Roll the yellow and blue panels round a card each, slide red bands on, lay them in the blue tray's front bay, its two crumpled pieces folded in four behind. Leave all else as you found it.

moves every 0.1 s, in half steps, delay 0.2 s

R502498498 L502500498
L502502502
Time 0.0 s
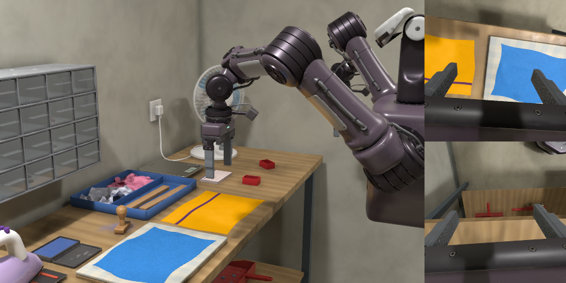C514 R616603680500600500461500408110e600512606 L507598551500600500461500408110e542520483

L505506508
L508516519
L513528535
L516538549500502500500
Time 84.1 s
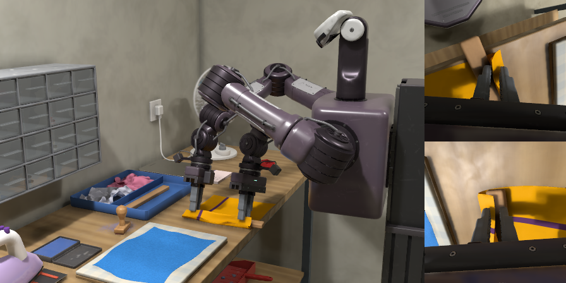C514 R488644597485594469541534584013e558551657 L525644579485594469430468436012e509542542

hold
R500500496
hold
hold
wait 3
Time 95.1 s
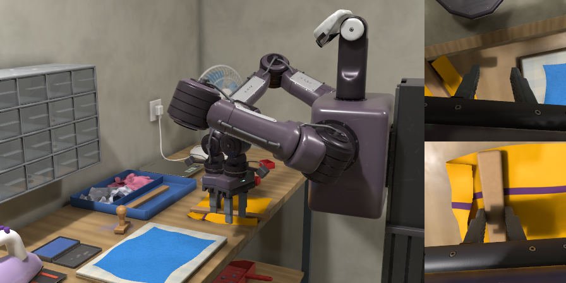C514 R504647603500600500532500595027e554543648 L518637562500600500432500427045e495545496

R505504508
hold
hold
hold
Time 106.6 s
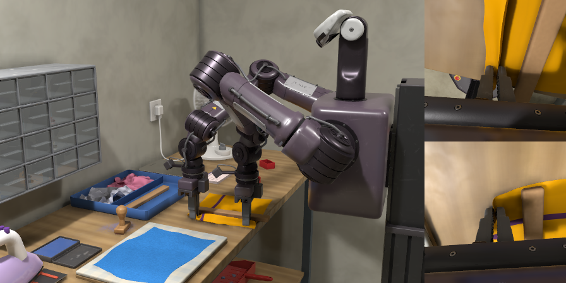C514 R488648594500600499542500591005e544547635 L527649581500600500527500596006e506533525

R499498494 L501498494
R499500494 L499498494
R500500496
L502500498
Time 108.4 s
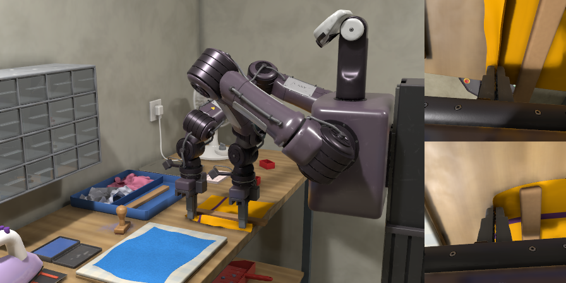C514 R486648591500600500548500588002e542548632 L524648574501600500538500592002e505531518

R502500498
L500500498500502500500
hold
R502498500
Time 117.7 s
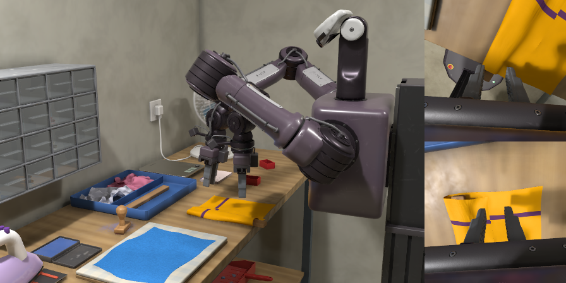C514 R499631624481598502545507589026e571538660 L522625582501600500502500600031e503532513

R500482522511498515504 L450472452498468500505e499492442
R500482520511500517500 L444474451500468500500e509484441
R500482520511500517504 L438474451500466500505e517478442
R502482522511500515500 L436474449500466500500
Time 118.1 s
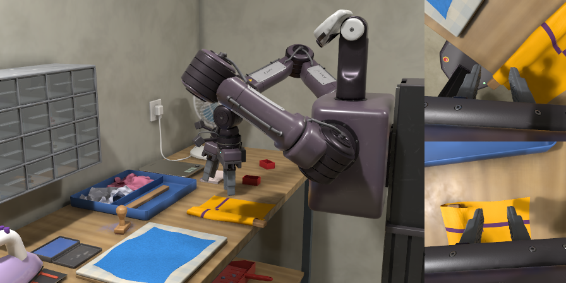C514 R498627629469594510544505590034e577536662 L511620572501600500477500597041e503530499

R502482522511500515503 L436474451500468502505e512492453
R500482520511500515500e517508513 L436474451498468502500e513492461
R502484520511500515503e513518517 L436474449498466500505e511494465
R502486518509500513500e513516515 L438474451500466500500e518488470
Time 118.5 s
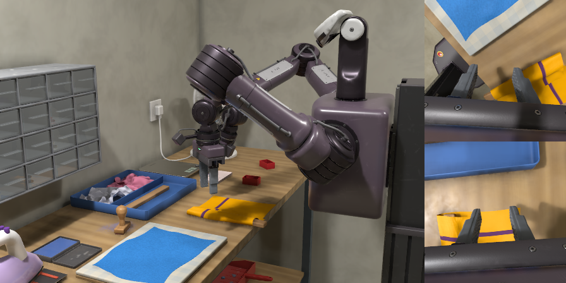C514 R498624634458589518543502590041e582536665 L496614561500600500453500588051e506528488

R501486516509500511500 L438474453500468500503e520486476
R501488512507500509500 L444478457500472500500e513494483
R501490508505500508500 L453482462500476502500
R501494506 L468486475498484502500
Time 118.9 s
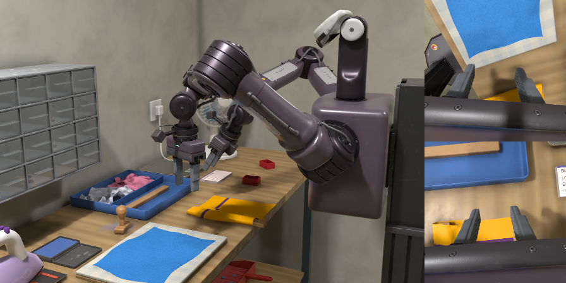C514 R498621638450584523543501590044e585538667 L483609551501600501433500574059e510526481

R502496504502500502503 L483490485498490500500
L493496493
hold
hold
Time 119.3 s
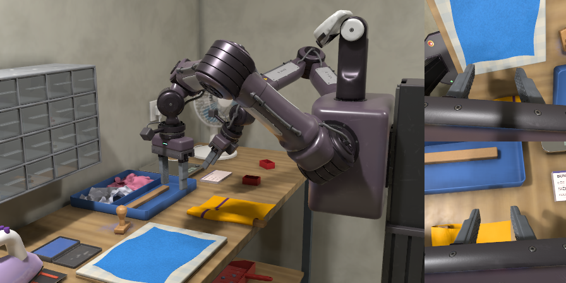C514 R498620639448582525543500590044e586539668 L478607547501600500427501568059e511526480

hold
hold
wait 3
L504498502
R504498500
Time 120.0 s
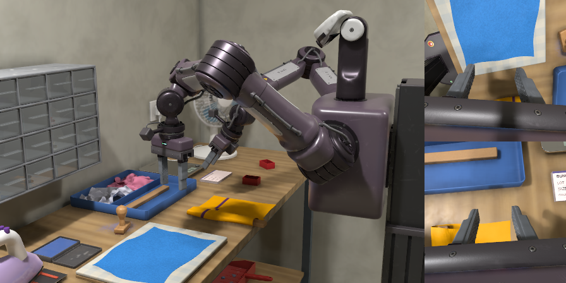C514 R498620639448582525543500590047e586539668 L477607547501600500427501568059e510526480

hold
hold
hold
B497501500
B488506500
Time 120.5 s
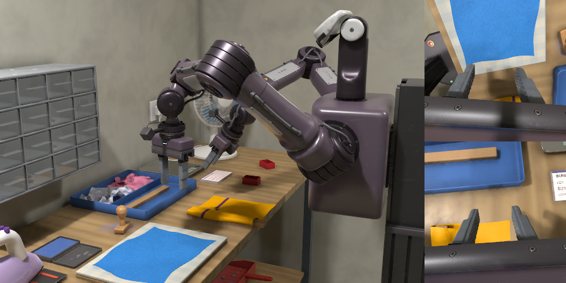C514 R498620639448582525543500590047e586539668 L478607547501600500427501568059e510526480

B474512500
B462517500
B453521500
B448523499
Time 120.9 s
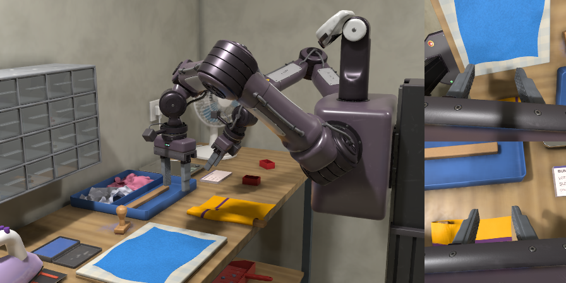C514 R503621634449582524543500590047e594538660 L483607542501600499427501568059e518526472

B446524499
B449523500
B456520500
R498502502 B465516500
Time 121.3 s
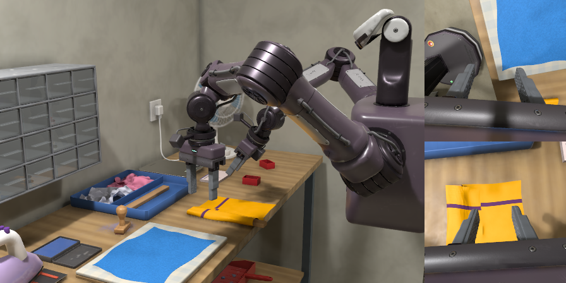C514 R522620614448582525543500590047e612539641 L501607523501600500427500568059e535526454

B476511500
B489505500
hold
hold
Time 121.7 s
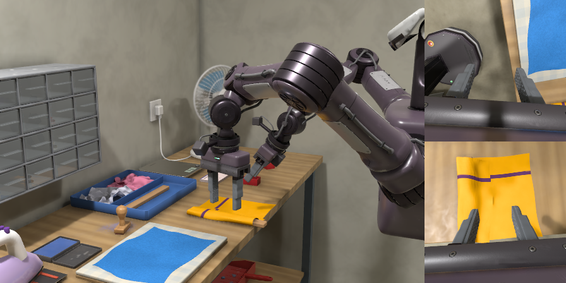C514 R532620603448582525543500590047e620539632 L511607511501600500427500568059e543526445

hold
hold
hold
hold
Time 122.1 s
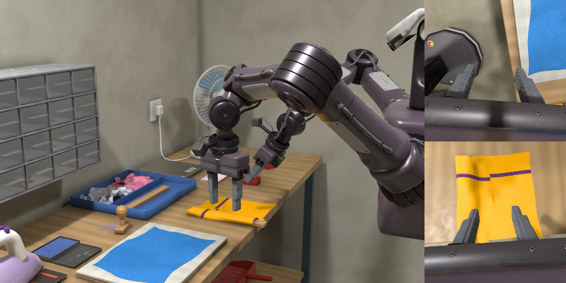C514 R531621605449582525543500590047e620539633 L510607513501600500427501568059e543526445

hold
hold
hold
hold
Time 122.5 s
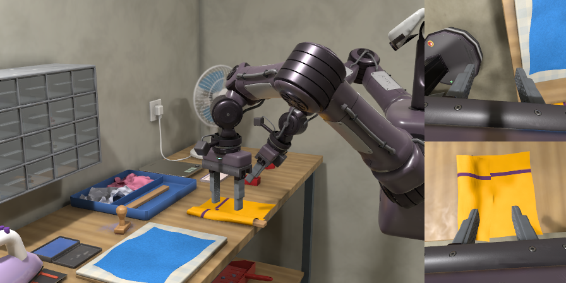C514 R531620604448582525543500590047e620539632 L511607512501600500427501568059e543526445

Re495518508
Re494540519
Re492552521
Re490554519
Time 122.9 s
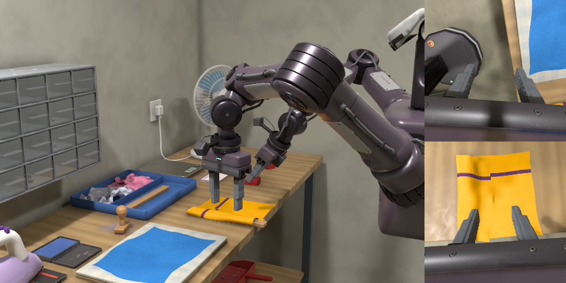C514 R531620604448582525543500590047e619543634 L511607512501600500427501568059e543526445

Re489552517
Re489550513
Re491548511
Re489552509
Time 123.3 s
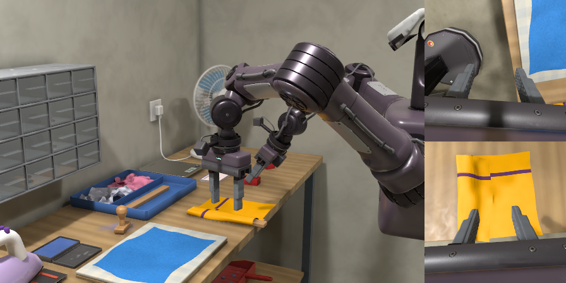C514 R531620604449582525543500590047e618554638 L511607512501600500427501568059e543526445

Re491544507
hold
hold
hold
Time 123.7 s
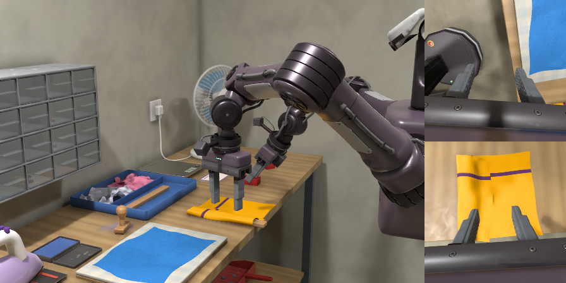C514 R531620604449582525543500590047e617562640 L511607512501600500427501568059e543526445

hold
L502496498
Re496502500 L502490500e498492504
Re496498500 L502482500e496484504
R502500500e498490502 L502478500e496478504
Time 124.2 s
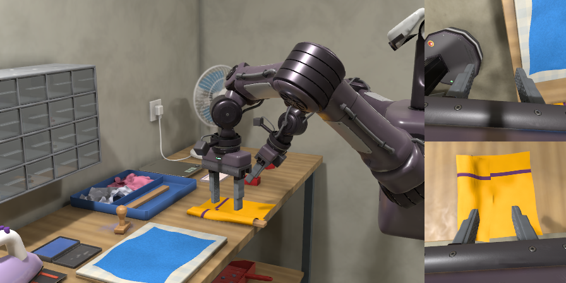C514 R531620604449582525543500590047e616562640 L511606512501600500427501568059e544525445

Re498486500 L502474498e498474504
R502500498e498484500 L502468498e498470504
Re498482500 L502464498e496466504
Re498480502 L502462500e496462504
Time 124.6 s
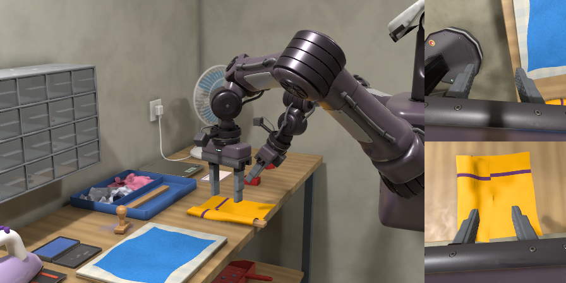C514 R531620604449582525543500590047e616559640 L511600512501600500427501568059e544519445

Re498478500 L502460500e497460506
Re498478500 L502458498e498460504
Re498478500 L502458498e498460504
Re498478500 L502458498e498460504
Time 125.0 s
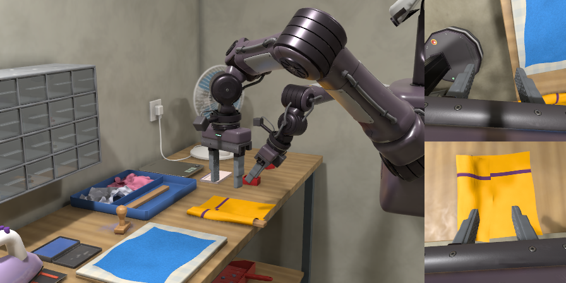C514 R531621604449582525543500590047e616554640 L511591512501600500427501568059e544510445

Re498478500 L502460500e496462504
Re498478500 L502464500e496464504
Re498482500 L502468498e496466504
R502496498e498484500 L504470498e498472504
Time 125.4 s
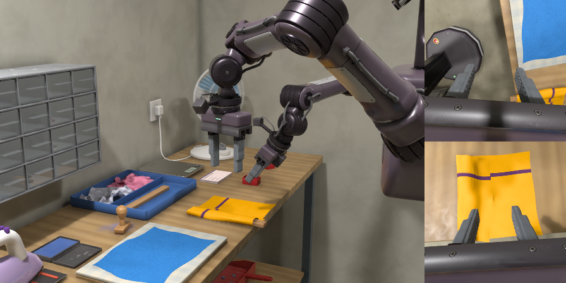C514 R531621604449582525543500590047e616549641 L511583512501600500427501568059e543502445

Re498488500 L504476498e498478504
L502482500e499484506
L502488500e497490506
L502492498
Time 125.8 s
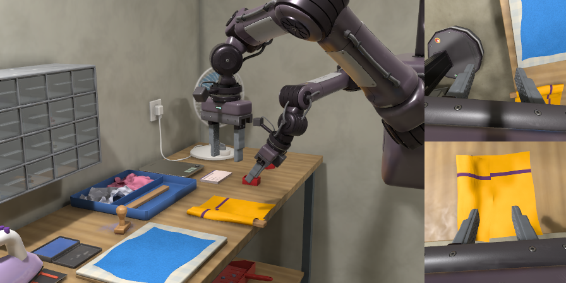C514 R531620604449582525543500590047e616546641 L511578512501600500427501568059e543496445

L502496498
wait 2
R502498498
R501502492498498500500
R500508480494498501500
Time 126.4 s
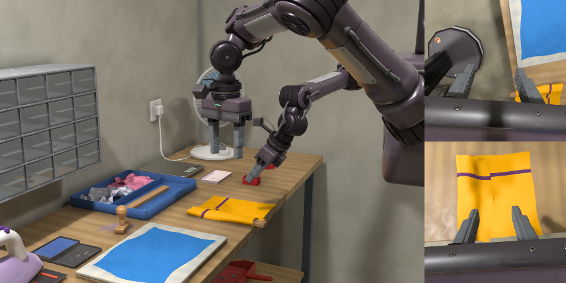C514 R531620604449582525543500590047e616545641 L511577512501600500427501568059e543496445

R499516466490496499500
R496524450486492499500
R495528436482486500500
R495530422478482502500e500534496
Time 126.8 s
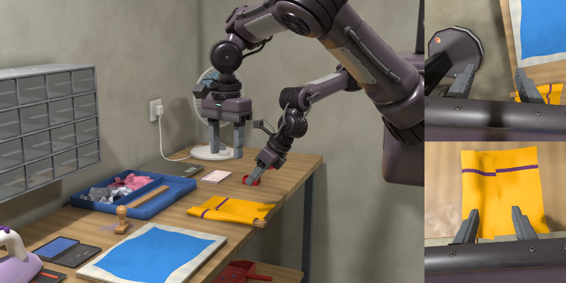C514 R531623598448584519541505591047e615548640 L511577512501600500427501568059e543496445

R494530408474480502500e498544494
R495528396472478504500e495546492
R495524388470476507500e495546490
R494518380467476511500e499550490
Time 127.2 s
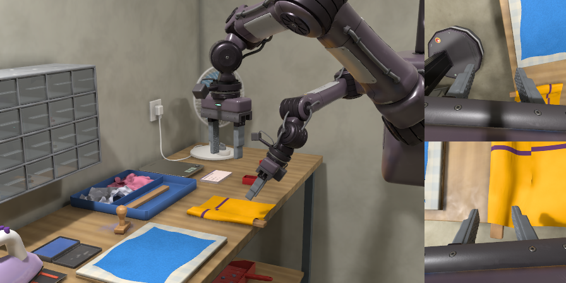C514 R529630580447585497528521593047e614556639 L511577512501600500427501568059e543496445

R494508376463476515500e503558486
R494496376461478519500e507562483
R490484382462482523500e510564481
R489472393462486527500e516568477
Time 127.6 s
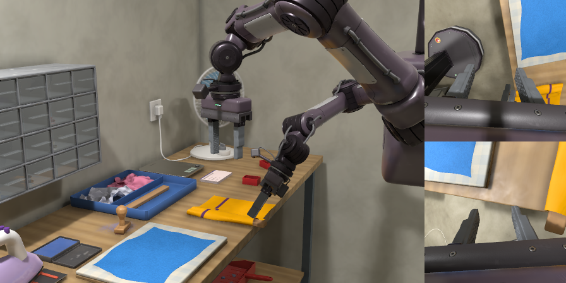C514 R528634554443575466509546588047e614568636 L511577512501600500427501568059e543496445

R488462407463490533500e522570474
R485454423463496537500e528570472
R483448447465506539500e533568467
R482446471469514541500e539566463
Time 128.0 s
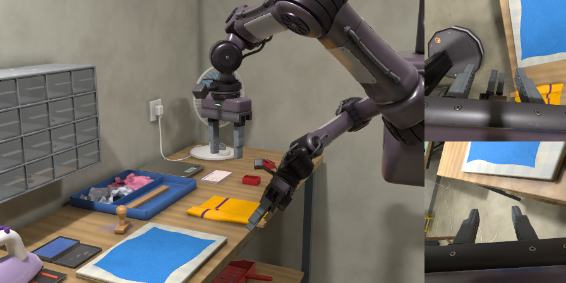C514 R525628532434549443489569572047e618583630 L511577512501600500427501568059e543496445

R484450497475522542500e545564460
R488456521483530542500e549562458
R492466543495536541500e552558453
R495478557511540537500e550552452
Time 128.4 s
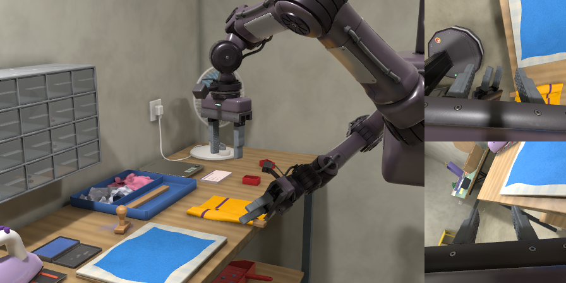C514 R521617527418515445474577559047e628596622 L511577512501600500427501568059e543496445

R501490564523544530500e546544452
R510500567530546524500e546538452
R516508573534546517500e546532452
R524518576535546509500e546526454
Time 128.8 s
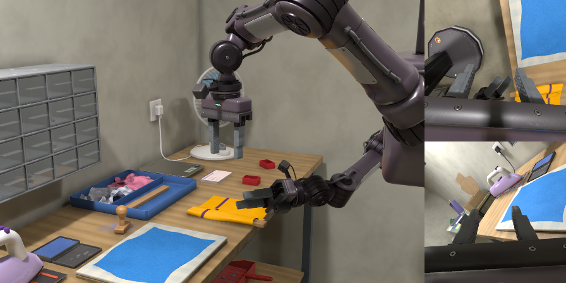C514 R520613540404496473477563574047e639606612 L511577512501600500427501568059e543496445

R532524576534546503500e544522456
R540526575536544499500e543518458
R544528569534540493500e541514460
R547530562531536489500e537512463
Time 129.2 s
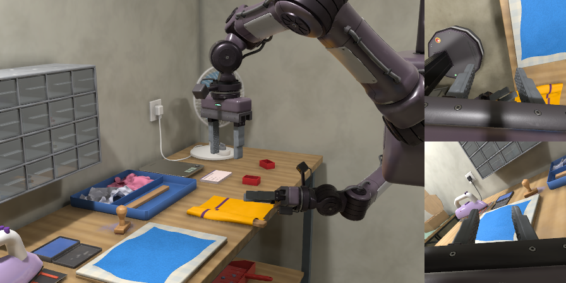C514 R526617557400493505502540592047e649611603 L511577512501600500427501568059e543496445

R547528556529534488500e533508465
R546524548525530488500e528506470
R542520541521524488500e524504476
R537518531517520489500e520502480
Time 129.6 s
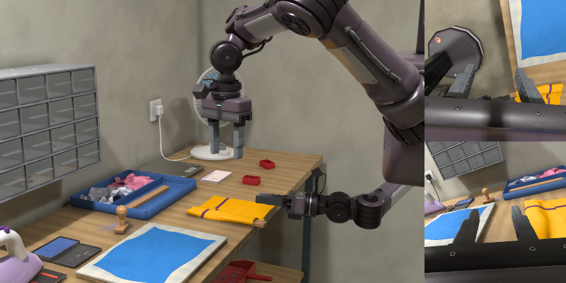C514 R536624570405497530529516594047e657612596 L511577512501600500427501568059e543496445

R528514524513514491500e513502483
R521510516509510493500
hold
R504500502502502500500
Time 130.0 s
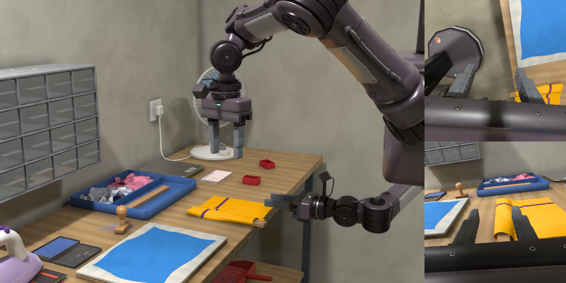C514 R543628577409500542542502591047e661612593 L511577512501600500427501568059e543496445

hold
R502498500
hold
hold
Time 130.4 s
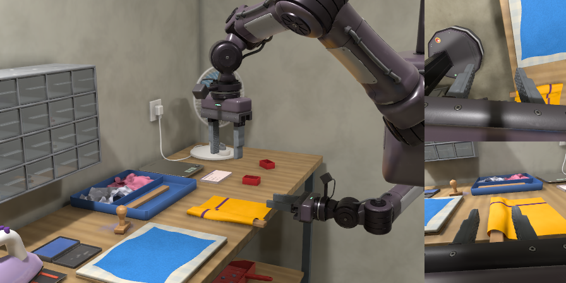C514 R543628578410500544544500590047e661613593 L511577512501600500427501568059e543496445

R502506500
R502516500
R500528498
R498540498500500500497
R498546500
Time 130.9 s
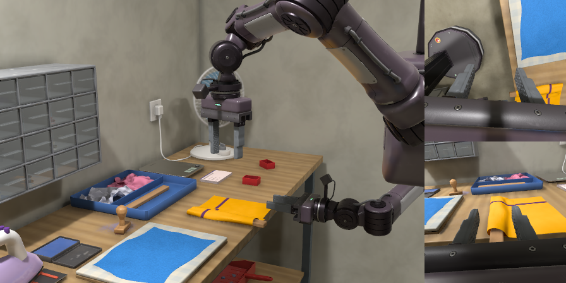C514 R543631578410500544544500590047e661613592 L511577512501600500427501568059e543496445

R500546500
R500546500
R500542500
R500532500
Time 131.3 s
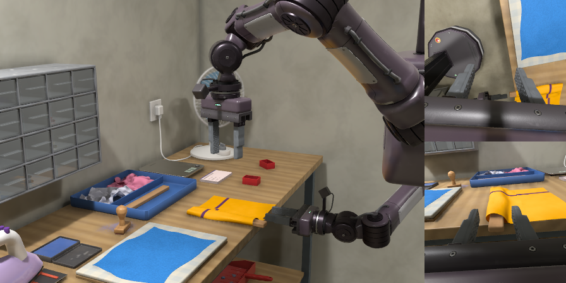C514 R543641577410500544544500590046e659614588 L511577512501600500427501568059e543496445

R500520500498500500500
R500510500
hold
hold
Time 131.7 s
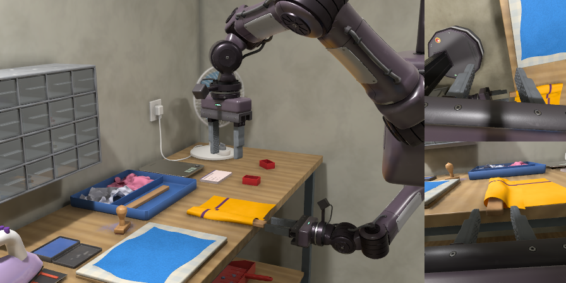C514 R542647577410500544544501590044e658615586 L511577512501600500427501568059e543496445

hold
R496498502
R491498507
R485498509
R481498512500500500497
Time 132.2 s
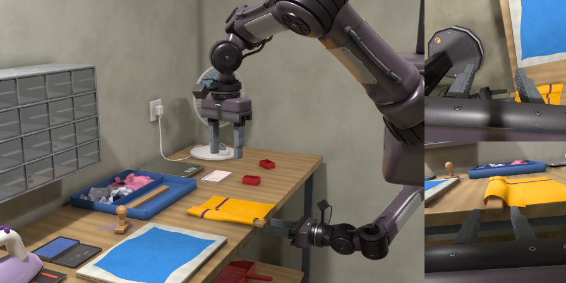C514 R541647578410500544544501590044e657615586 L511577512501600500427501568059e543496445

R483498509
R489500507
R494500504
hold
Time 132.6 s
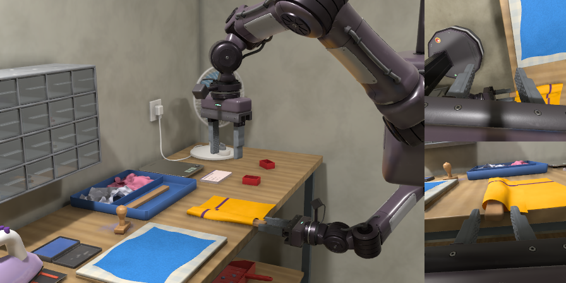C514 R537647580410500544544501590041e655616587 L511577512501600500427501568059e543496445

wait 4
R502498500500500500493
hold
hold
hold
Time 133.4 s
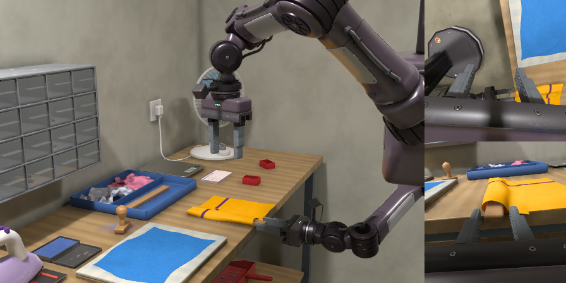C514 R537647580410500544544501590041e655616587 L511577512501600500427501568059e543496445

R502498500500500500493
hold
R502500500500500500493
hold
